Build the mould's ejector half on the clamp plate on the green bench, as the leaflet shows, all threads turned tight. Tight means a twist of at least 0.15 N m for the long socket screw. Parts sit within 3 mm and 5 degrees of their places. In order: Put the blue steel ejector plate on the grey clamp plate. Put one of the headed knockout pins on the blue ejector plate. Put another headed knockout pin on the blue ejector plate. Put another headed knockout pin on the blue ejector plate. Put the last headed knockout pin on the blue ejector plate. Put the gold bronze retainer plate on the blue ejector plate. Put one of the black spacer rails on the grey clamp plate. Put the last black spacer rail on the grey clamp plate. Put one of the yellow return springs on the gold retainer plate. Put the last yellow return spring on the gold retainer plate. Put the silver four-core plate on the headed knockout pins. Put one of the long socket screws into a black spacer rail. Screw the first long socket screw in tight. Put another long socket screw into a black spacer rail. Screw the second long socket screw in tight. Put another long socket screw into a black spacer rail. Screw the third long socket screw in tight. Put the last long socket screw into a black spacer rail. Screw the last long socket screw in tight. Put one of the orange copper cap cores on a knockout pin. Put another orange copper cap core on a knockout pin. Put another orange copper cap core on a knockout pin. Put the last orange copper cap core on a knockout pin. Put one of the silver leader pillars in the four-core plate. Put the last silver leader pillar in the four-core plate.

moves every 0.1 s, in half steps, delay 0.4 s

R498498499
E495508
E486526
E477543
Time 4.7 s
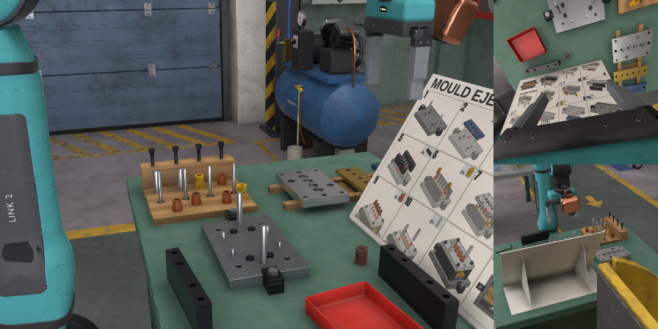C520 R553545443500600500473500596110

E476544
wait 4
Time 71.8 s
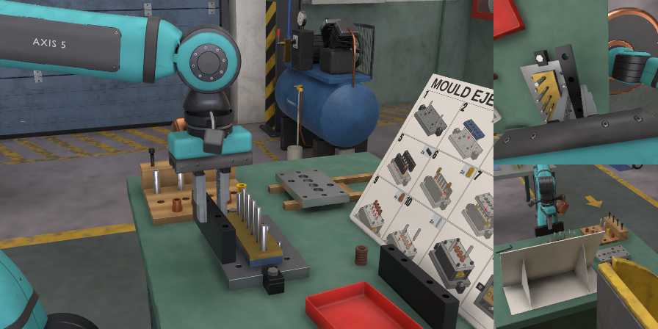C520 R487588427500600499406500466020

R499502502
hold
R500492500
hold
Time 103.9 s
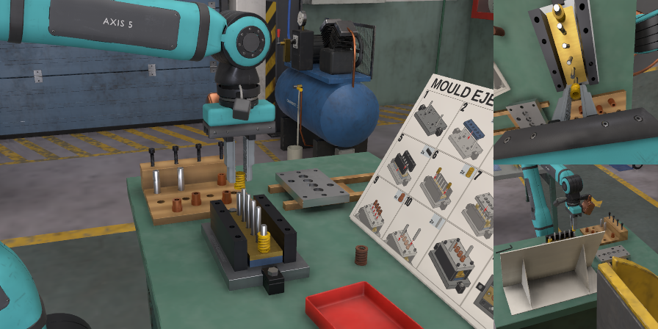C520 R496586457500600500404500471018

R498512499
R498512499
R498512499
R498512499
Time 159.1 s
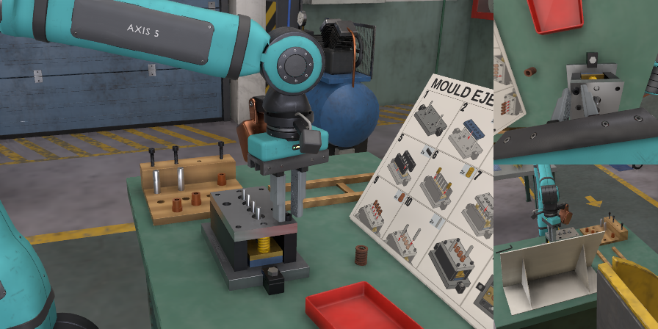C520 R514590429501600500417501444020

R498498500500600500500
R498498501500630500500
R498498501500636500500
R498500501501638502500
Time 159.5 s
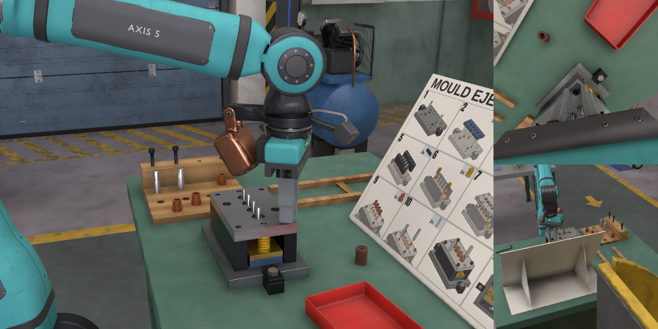C520 R514590429501600501476501403020

R499500502503638500500
R499500502503638499500
R500500502502636499500
R500500502502636500500
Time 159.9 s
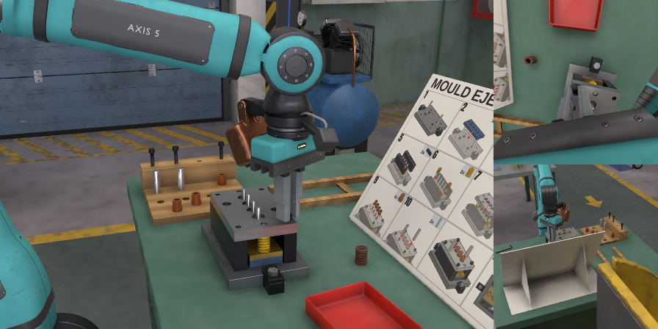C520 R514590428501600500420501439011

R500500502502636500500
R501500502502638499500
R499500503502638499500
R500500503501638499500
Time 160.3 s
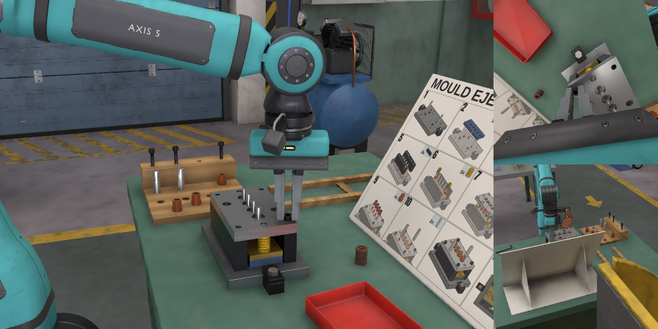C520 R514590428500600500400500508010

R499500502501636498500
R499500502501636498500
R500500502502636498500
R500500502502636500500
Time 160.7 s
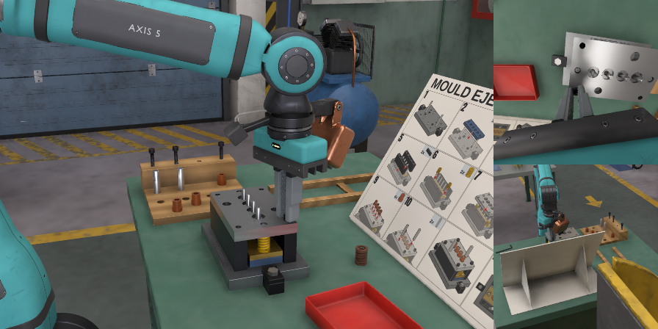C520 R514590428500600500439500580010

R500500500502636499500
R500500500500638500500
R500500500500638500500
R500500500502638501500
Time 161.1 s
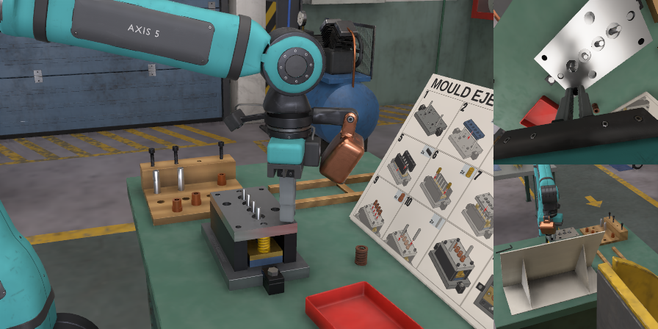C520 R514590428501600500528500596010

R500500500502636501500
R500500500502636500500
R500500500502636500500
R500498500502636500500
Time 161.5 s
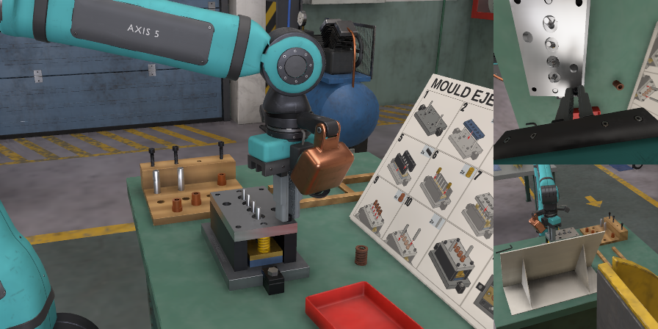C520 R514590429501600500585499552010

R500498500502636499500
R498498501500634500500
R499498501501600501500
R498498499500496500500
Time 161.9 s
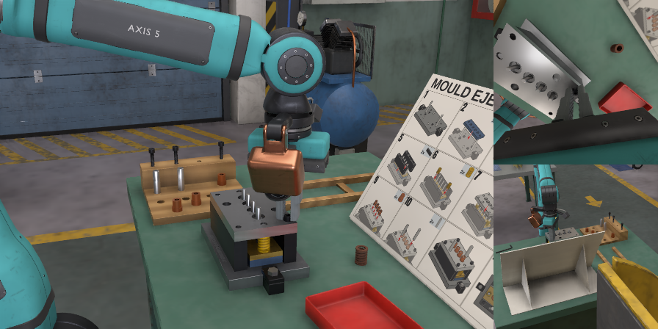C520 R514590429501600500596499472010

hold
hold
hold
hold
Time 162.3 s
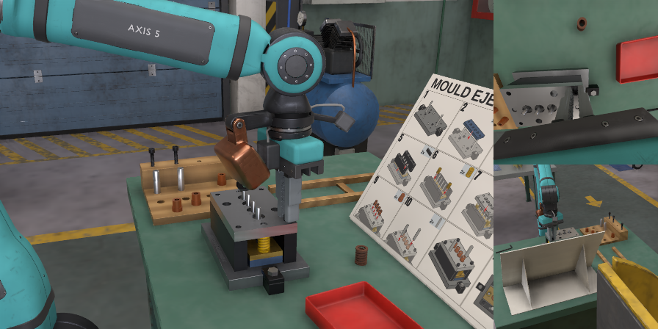C520 R514590429501600500540499408011

R498498499500460500510
R498498499498424499500
R498498499498396499500
R497498500499390499500
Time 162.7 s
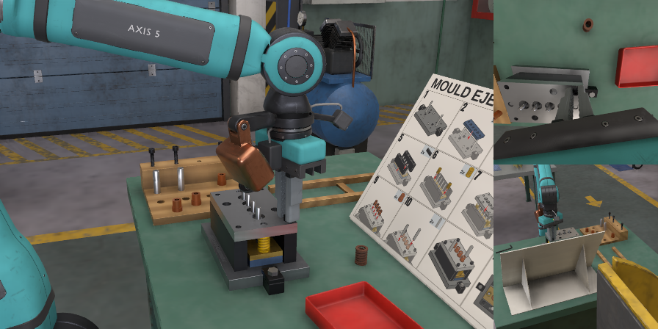C520 R514590429501600500555500416010

R497498500500390500500
R498498501498390501500
R498498501498392501500
R498498500498404498500
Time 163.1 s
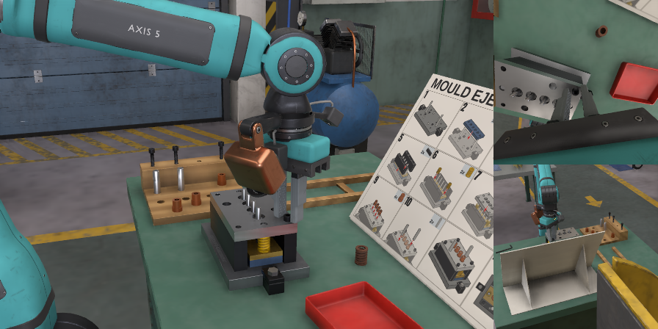C520 R514590428501600500581499441020

R498498498500472498500
R498498500500550498479
R498498500502608500500
R498498500502628500500
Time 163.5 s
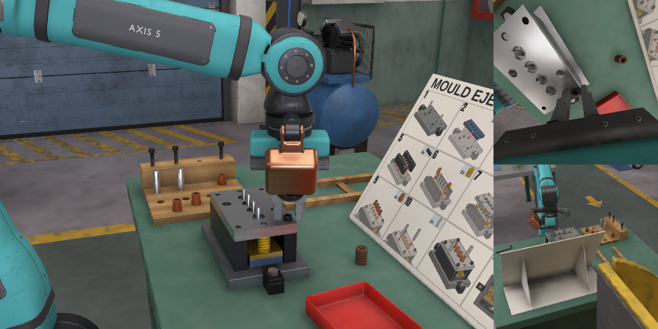C520 R514590429501600500600499496020

R500498500502632500500
R498498500502632500500
R499498498502632499500
R499498498500624500500
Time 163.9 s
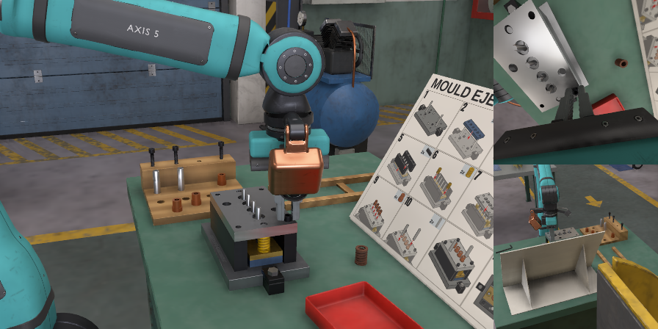C520 R514590428501600500600499504011

R498498499502586501500
R498498499502544501500
hold
hold
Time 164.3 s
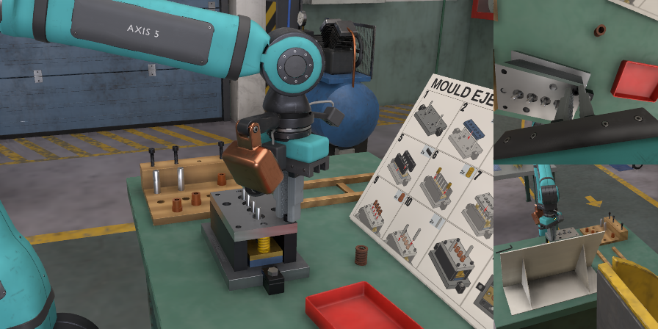C520 R514590429501600500565499424011

hold
R498498499498502499510
hold
hold
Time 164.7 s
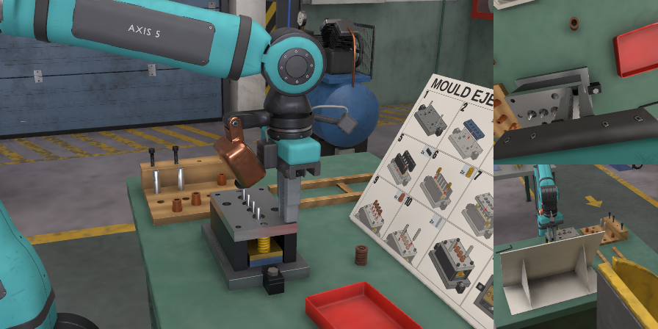C520 R514590428501600500533500406011

hold
hold
hold
R497486501500500500504
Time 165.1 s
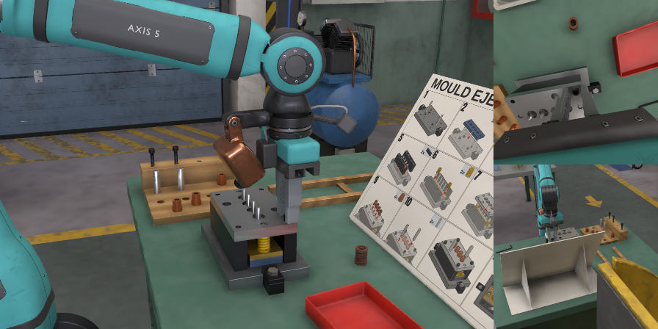C520 R514590428501600500532499405021

R496472505500498500500
R489462526500490500500
R481460549500482500500
R474470572502470501500
R472480583502462501500
R469490589502456501500
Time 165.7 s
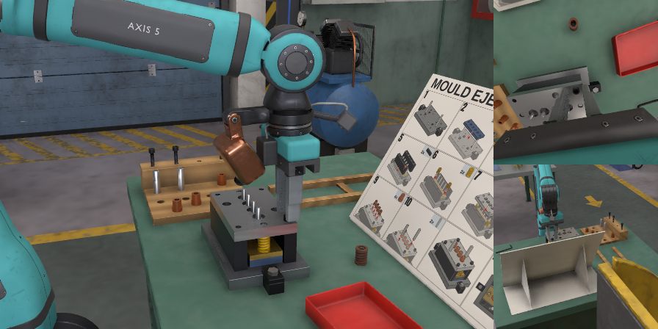C520 R514588429501600500532499405025

R469494590500456500500
R468494591502456501500
R470496591502456501500
R470496591502456501500
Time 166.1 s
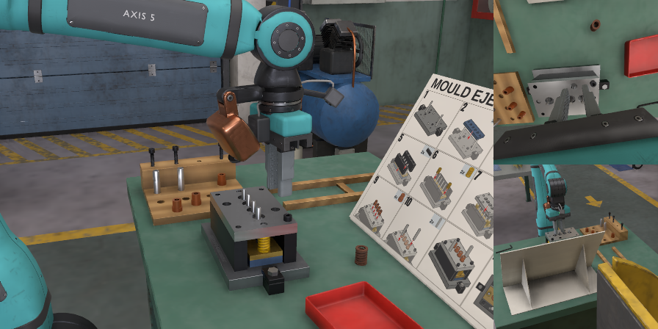C520 R511583439501600500546499411025

R469496592501454501500
R469494590503454500500
R468494591503454500500
R469494591503456500500
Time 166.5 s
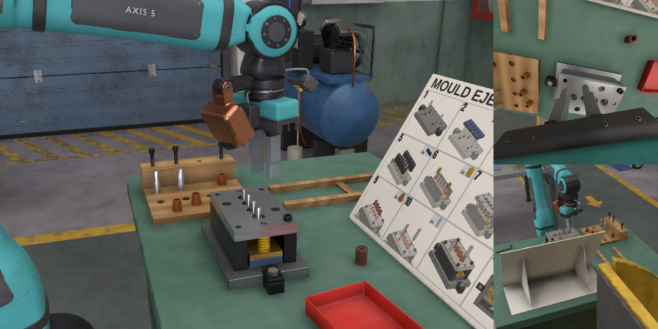C520 R506581455501600500568499427025

R469494591501456502500
R468496591501456502500
R468496591500456500500
R469494590502456499500
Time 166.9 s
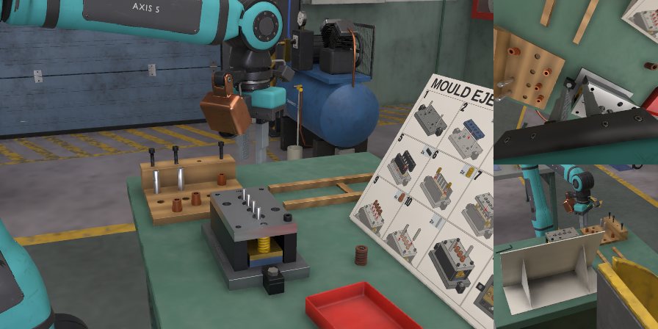C520 R501581471501600500585499448025

R470494590502456499500
R470496590502456502500
R469496591500454502500
R469496591500454502500
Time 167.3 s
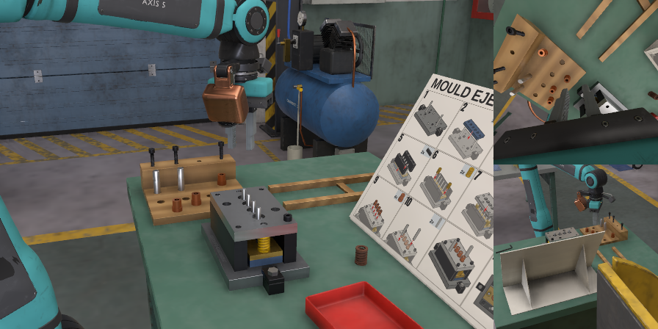C520 R495580487500600500596500472025

R469496590500456500500
R471502582502462500500
R475510571502468500500
R482516550502478500500
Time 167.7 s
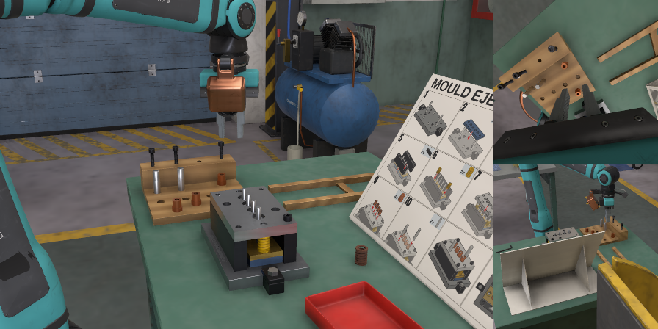C520 R490579503500600500600500499025

R489518528502486500500
hold
hold
hold
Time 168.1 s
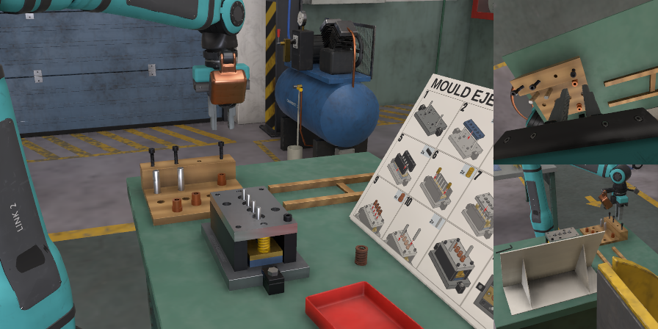C520 R485580518501600500597500523025

hold
R501506498
R501516498
R501528498
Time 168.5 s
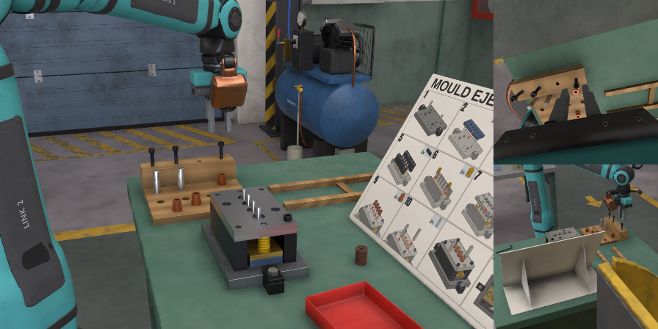C520 R484582522500600500596500529025

R501534498
R499530498
R499520498
R499508498500500500500
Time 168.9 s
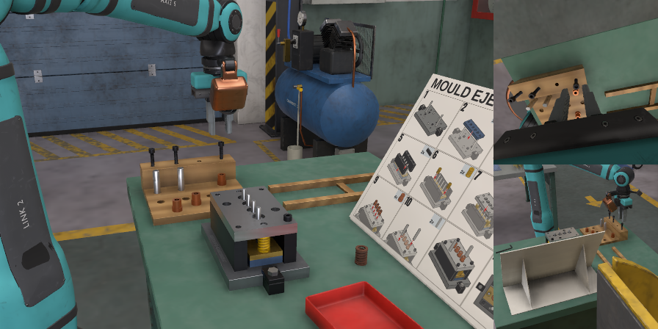C520 R484584521500600500596500529025

hold
hold
R499498498500500500475
hold
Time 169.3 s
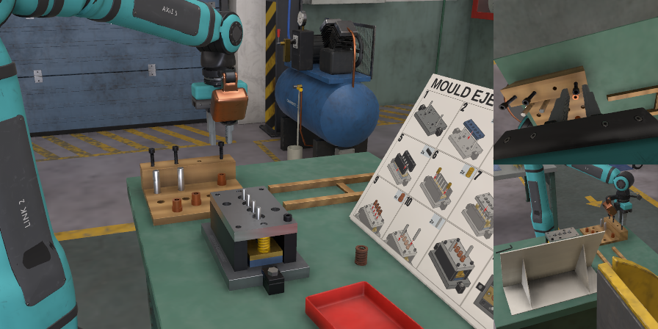C520 R484589521500600500596500529025

hold
hold
hold
hold
R498486499
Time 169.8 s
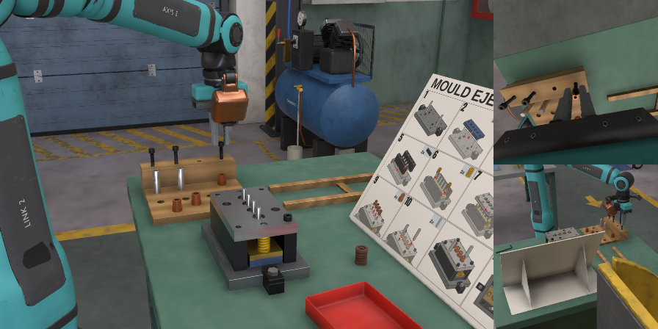C520 R485590521500600500596500529011

R498470499
R498442499
R499420498
R499408496
R499412489
R500428466
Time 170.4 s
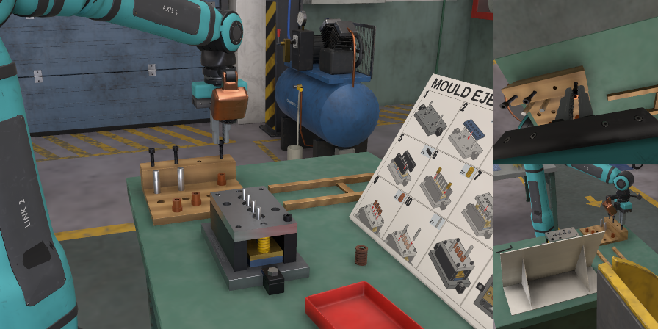C520 R484589521500600500596500529010

R500446437
R501466406
R502480385
R502490377
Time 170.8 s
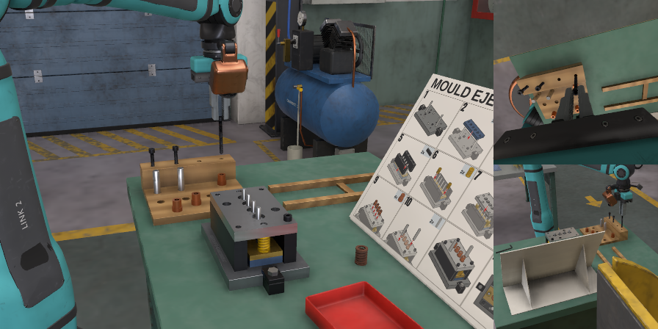C520 R485575521500600500596500529010

R501492375498500499500
R501492375
R501492373
R503492373
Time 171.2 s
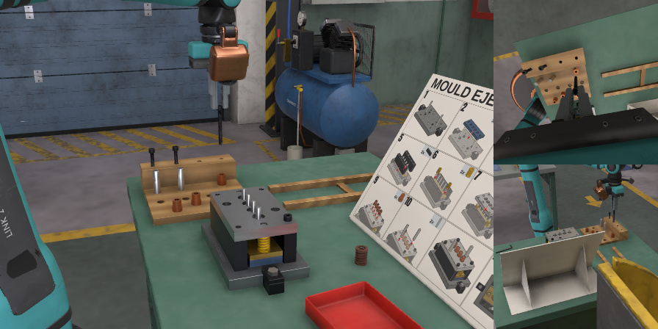C520 R485566507500600501596500529010

R503494375
R502494379
R500498385
R501506402
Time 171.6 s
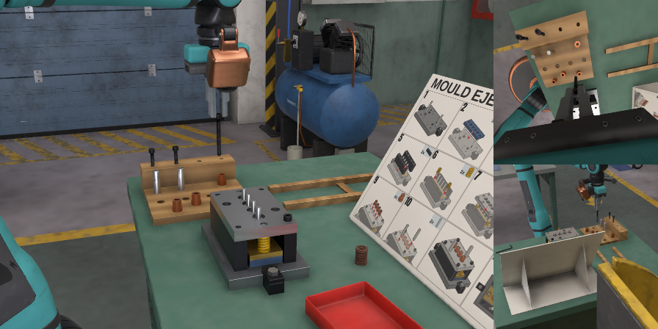C520 R485565485500600501596500529010

R501514423
R502520453
R501520475
hold
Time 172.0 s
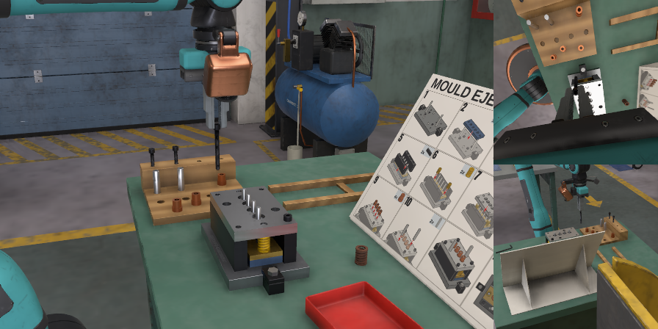C520 R486565464500600501596500529010

hold
hold
hold
hold
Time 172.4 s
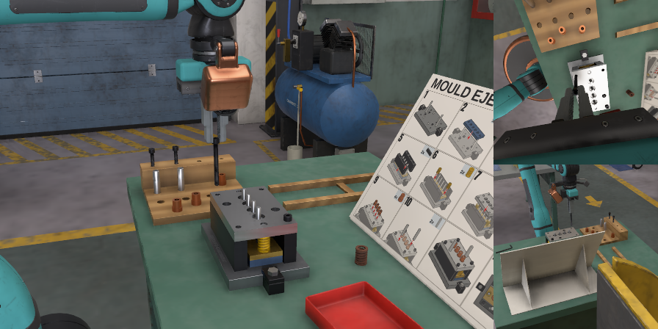C520 R486568454500600500596500529010

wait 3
R498500499
R500502500
R500506500
R499508502
R498512501
R498512499
R498512499
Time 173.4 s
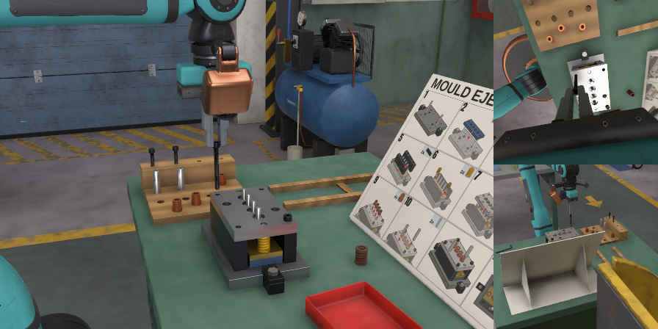C520 R486569453500600500596500529010

R500512500
R500512500
R500512500
R498512499
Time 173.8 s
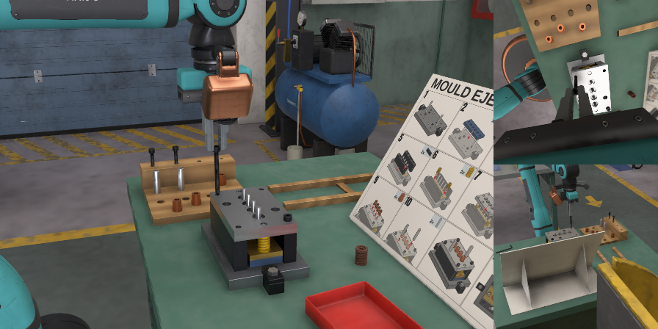C520 R486571454500600500596500529010

R498512499
R498512499
R500512500
R500514500
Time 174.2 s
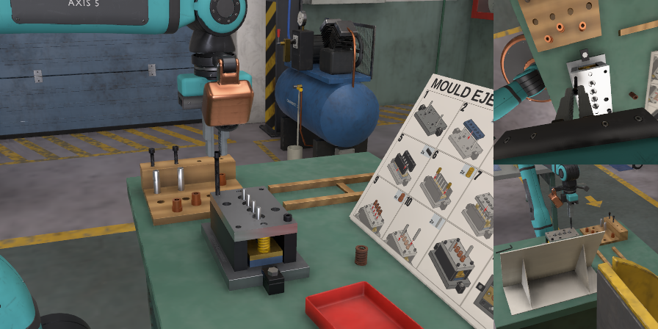C520 R486573454500600500596500529010

R498514499
R498514499
R498512499
R500512500
